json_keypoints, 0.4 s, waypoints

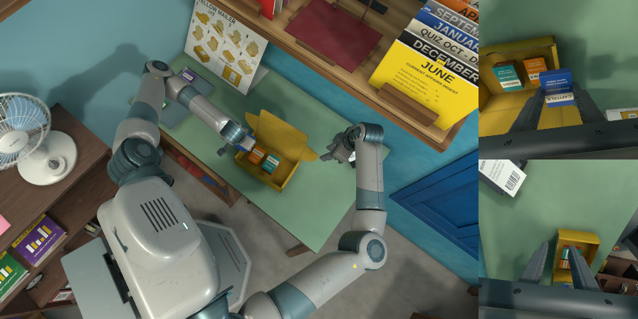R 681 64 255, -11 24 -97, -91 -41 0, 40. L 470 311 131, 31 14 -94, -40 92 0, 54. Base. Camera 166 -136 1369, 18 30 -94, 86 -52 0
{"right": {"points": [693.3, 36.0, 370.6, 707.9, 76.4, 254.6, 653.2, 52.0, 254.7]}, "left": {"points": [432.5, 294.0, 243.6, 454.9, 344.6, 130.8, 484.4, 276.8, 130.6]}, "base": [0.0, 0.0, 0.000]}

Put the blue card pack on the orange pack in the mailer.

{"right": {"points": [693.3, 35.8, 370.6, 707.8, 76.3, 254.6, 653.1, 51.9, 254.7]}, "left": {"points": [464.9, 247.9, 229.3, 489.8, 294.4, 116.8, 515.8, 235.5, 116.6]}}
